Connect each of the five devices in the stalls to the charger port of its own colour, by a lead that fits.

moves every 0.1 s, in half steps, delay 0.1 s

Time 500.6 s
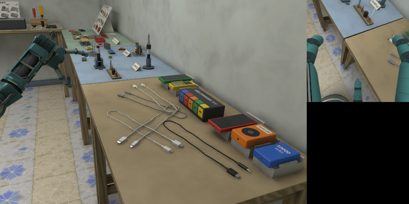C524 R411576514531560574586515452148t500416653i573542653m427542653e385572408

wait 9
R502500497501502503500
R514502485505508510500t500506500i495497500m505497500
R527502470511516521500t500512500i490494500m510494500
R536504456512520526500i490494500m510494500
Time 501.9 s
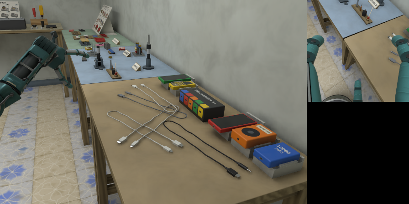C524 R413576512531560574583521449145t500419653i570540653m430540653e384572406

R540504449512520526500t500509500i491495500m509495500
R544504450512518526500t500506500i491495500m509495500
R547506453514520527500t500505500i491495500m509495500
R547506456512520526500t500505500i491495500m509495500
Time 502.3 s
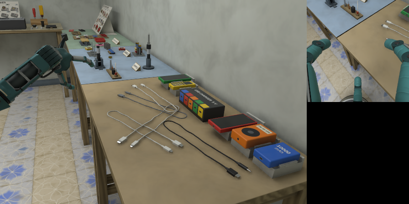C524 R423577500529558576567545440116t500432653i556533653m444533653e376571399

R550506455512520526500t500507500i491495500m509495500
R552506457511520528500t500508500i490495500m509495500
R553506455511518528500t500508500i490494500m510494500
R551504451510518527500t500508500i490494500m510494500
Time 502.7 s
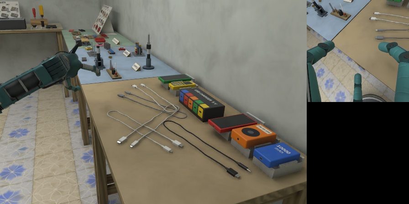C524 R434578490528557577547562437094t500441653i546526653m454527653e372571401

R548504447510520527500t500508500i490494495m510494496
R543504444510520527500t500508499i490494490m510494490
R540506442510520527500t500508500i490494487m510494487
R535506442509518528500t500511496i490494488m510494488
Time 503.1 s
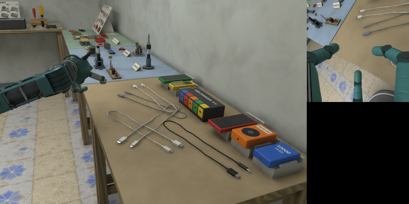C524 R444579478527557578523574437066t500450652i532519644m468519644e370571405

R532504442509518528500t500512492i490494492m510494492
R529504445509520528500t500512488i491495496m509495496
R525506447509520528500t500512488i492495499m508495499
R520506456509518528500t500510492i494496500
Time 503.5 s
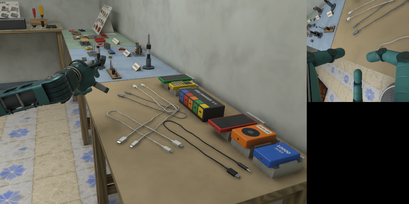C524 R450580466525557578498581442040t500466641i522512637m478513637e370571409

R519504469508518526500t500508496m505497500
R511502486504512516500t500506498i495497499m505497499
Rt500505499i497498499
R500500500t500505500i497499500
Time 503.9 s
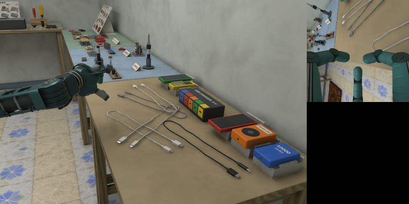C524 R452581462524557578482582446025t500475636i516509636m484509636e370571410

Rt500506500
Rt500505500
Rt500505500
Rt500504498i494497497m506497497 B502500503
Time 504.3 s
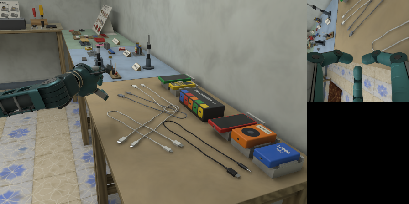C524 R452581462525557578483582445020t500480637i515509637m485509636e370571410

Rt500501499i498499499m502499499 B509500512
Rt500501500i501500500m499500501 B518500526
Rt500500501 B528501541
B536502553
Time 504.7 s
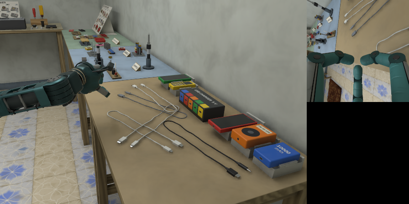C524 R452581471519557580487582445016t500483636i514508636m486508636e374571414

R503502507 B543502561
B547503567
B551503573
B553504575
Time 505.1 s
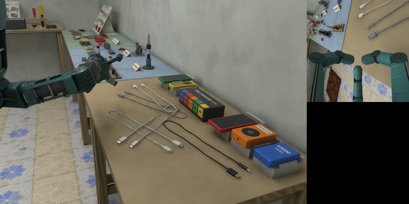C524 R451581497505557582496582443018t500483636i515508636m485509637e382571425

B552504573
B549503570
B545503562
B540502556
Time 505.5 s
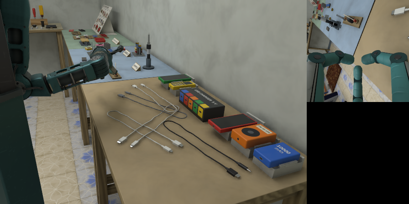C524 R442581529487557581509582443018t500483636i515508636m485509637e391571443

B532502546
B524501534
R500498496 B515501520
hold
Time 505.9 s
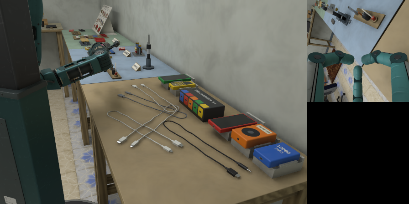C524 R434581547476558578516582445018t500483636i515508636m485509637e395571457

R502498495
hold
hold
hold
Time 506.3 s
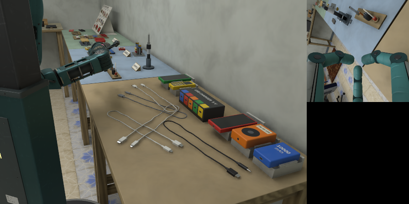C524 R434581546477557579516582445018t500483636i515508636m485509637e395571457

hold
E491500
E467501
E434502
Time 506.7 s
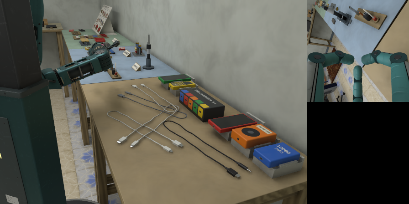C524 R434581546476557579516582445018t500483636i515508636m485509637e395571457

E401504
E377504
E368505
E374504
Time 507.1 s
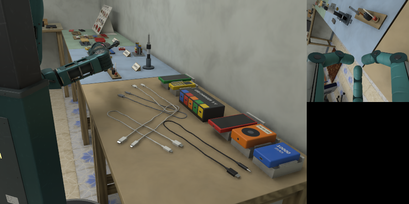C524 R434581546476557578516582445018t500483636i515508636m485509637e395571457

E396504
E429502
hold
R502500501
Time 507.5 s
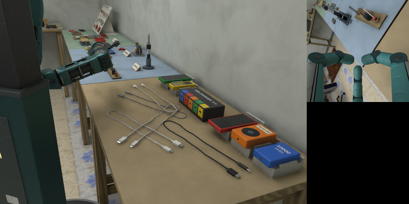C524 R434581546476557579516582445018t500483636i515508636m485509637e395571457

hold
hold
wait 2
R504500499
R531502491502494500500
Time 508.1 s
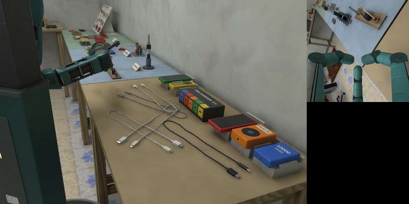C524 R434581546476557579516582445018t500483636i515508636m485509637e395571457

R561506480504488501500
R585508473504486501500
R593510471504484501500
R596510470496484499500
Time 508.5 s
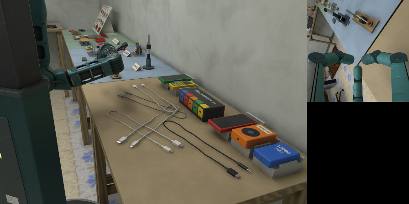C524 R445582542471555578520583448018t500483636i515509636m485509637e405572464

R593510471487484495500
R586510476478484490500
R577510482473486485500
R565510485471488483500
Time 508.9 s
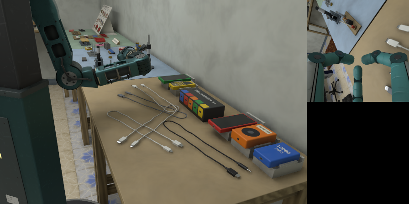C524 R465584536463562570528579445018t500483636i515509636m485509637e428570470

R559512488471490483500
R552514490469492482500
R547516493470492480500
R539524501474492481500
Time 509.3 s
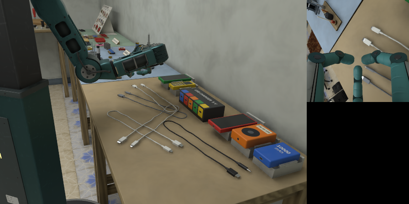C524 R479588533467579551542561433018t500483636i515509636m485509637e442565474

R527528507477492484500
R513520505486494490500
hold
hold
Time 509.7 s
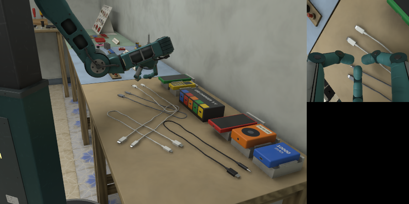C524 R485593533474590536552544427018t500483636i515509636m485509637e448561478

hold
R485514519
R472530538499498498500
R472542540
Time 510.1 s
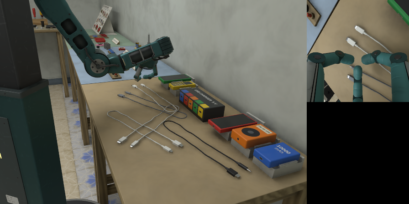C524 R483595535474590536553544427018t500483636i515509636m485509637e446562480

R477546534500498500500
R485544519
R494536509
R498522501
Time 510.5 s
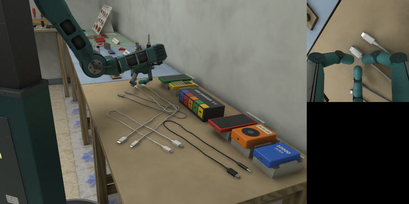C524 R479604541474590535554543428018t500483636i515509636m485509637e443563481

hold
R500500500
hold
hold
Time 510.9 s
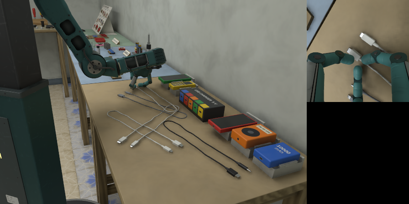C524 R479606541474590535554543428018t500483636i515509636m485509637e443563481

R502502500
R502504500
R500506500
R500506500
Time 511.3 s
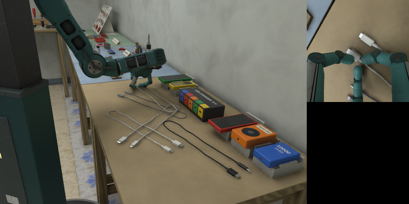C524 R479607541474590535554543428018t500483636i515509636m485509637e443563481

R498506500
R500506500
R500508500
R500506500
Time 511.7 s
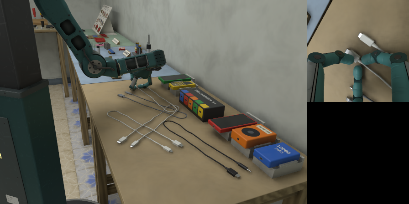C524 R479609541474590535554544428018t500483636i515509636m485508636e443563481

R500506500
R500508500
R500500500
Ri501500501
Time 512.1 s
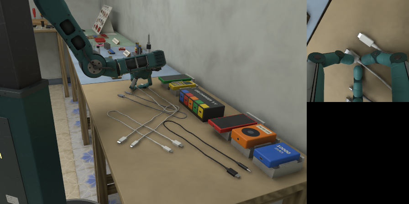C524 R479609541474590535554543428017t500483636i515508636m486508636e443563481

hold
hold
hold
hold
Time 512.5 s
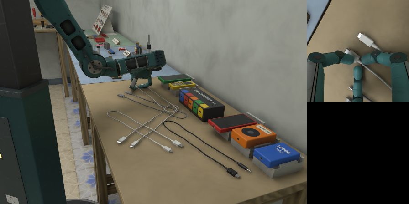C524 R479609541474590535554543428017t500483636i515509636m485508636e443563481

R500504500t500501500i499500501m500500501
R500508500t500505500i496498500m504498500
hold
Rt500505500i496498500m504498500
Rt500500499i499500500m501500500
Rt500505496i493496495m506496495
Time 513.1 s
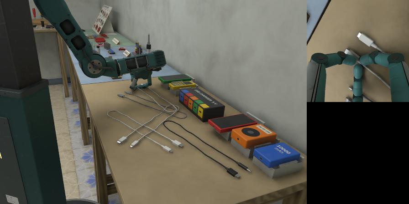C524 R479609541474590535554543428008t500488636i511506636m489506636e443563481

Rt500511493i486492489m514492489
Rt500512492i484491487m515491487
Rt500514490i479488479m521488479
Rt500515489i477486475m523486475
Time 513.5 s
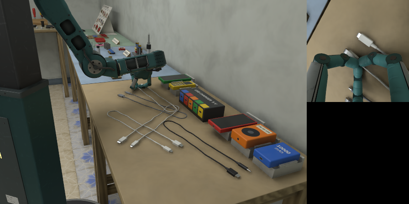C524 R479609541474590535554543428001t500494632i509505635m491505634e443563481

hold
R498504501i476486475m524486475
R498498501t500515489
R498490501
R500480502i475486473m525486473
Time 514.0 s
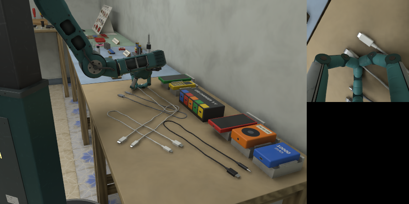C524 R479608541474590535554543428000t500494633i509505636m491505636e443563481

R500472500t500516487
R500464498
R500464498
R500476500
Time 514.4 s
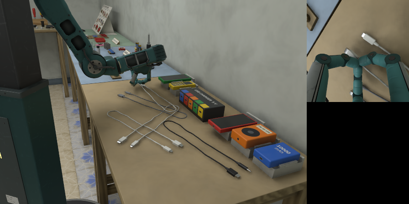C524 R479602541474590535554543428000t500494633i508505636m491505636e443563481

hold
hold
hold
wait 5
R501498496502502500500
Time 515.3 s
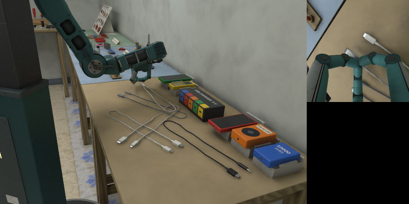C524 R479600541474590535554543428000t500494633i508505636m491505636e444563481

R507490479502516500500
R516480459501530502500
R521480441501536502500
R524486434502538500500
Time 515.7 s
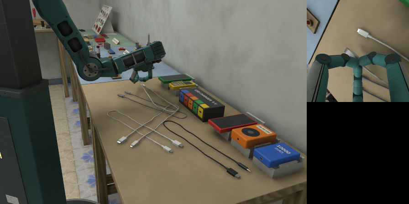C524 R481597535479589540542545421000t500494633i508505636m491505636e441565478

R524492434502538500500
R526496434502536500500
R526498436502536500500
R525498438502538500500
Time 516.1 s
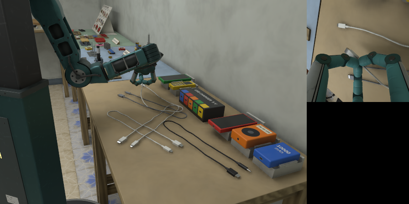C524 R488595519492588546515547413000t500494633i508505636m491505636e432569468

R525498438502536500500
R527500439502536500500
R527500441502538500500
R526502443502538500500
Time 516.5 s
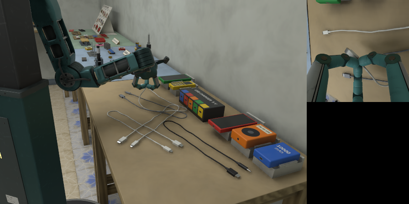C524 R494595506505587549490549413000t500494633i508505636m492505636e426570464

R526502445502536500500
R528502445502536499500
R528502445500538498500
R528504445500538498500
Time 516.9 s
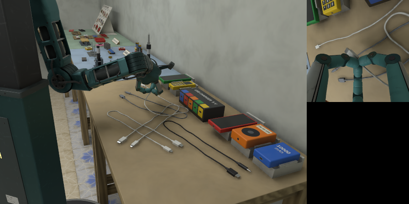C524 R501595494519586547467551420000t500494633i508505636m492505636e421571463

R529506447502536499500
R531504448502536499500
R531506448500538500500
R533506450500538498500
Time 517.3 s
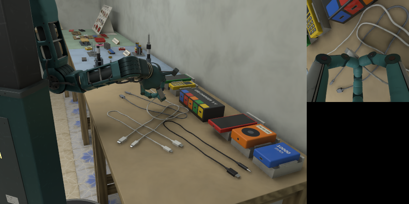C524 R508597482531585541446552434000t500494633i508505636m492505636e418572462

R534508453500538498500
R534510453500538498500
R538510456500536498500
R541512460501536496500
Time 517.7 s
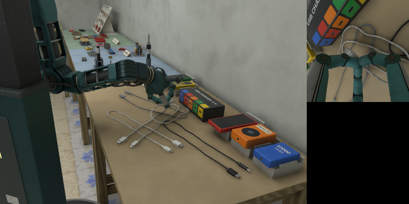C524 R515598473541585533432553449000t500494633i508505636m492505636e417572463

R543512467501538496500
R544514478500536498500
R546512491500522498500
R541510502
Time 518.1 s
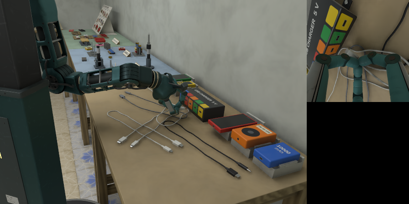C524 R526601466550584522422555469000t500494633i508505636m492505636e419572462

R524504504
R508500502
hold
hold
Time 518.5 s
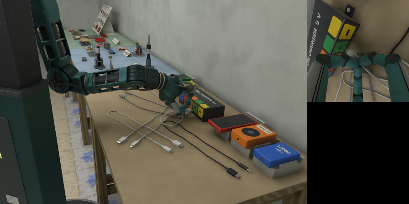C524 R529602466551583521422555469000t500494633i508505636m492505636e422571462

hold
hold
hold
hold
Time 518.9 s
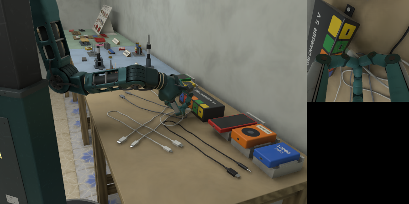C524 R529602466551583521422555469000t500494633i508505636m492505636e422571462

hold
hold
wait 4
R500500500
hold
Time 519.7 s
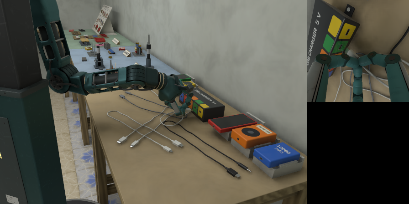C524 R529602466551583521422555469000t500494633i508505636m492505636e422571462

hold
R505496503501500496500t500517486i474485472m526485472
R508494508501500494500
R505496505501500496500
R501500502500500498500
R500500500t500518484i473485470m526485470
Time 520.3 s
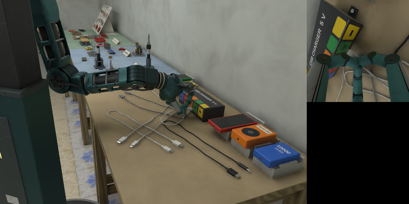C524 R530601467553582522424557470000t500494634i508505637m492505637e422571462

hold
hold
hold
hold
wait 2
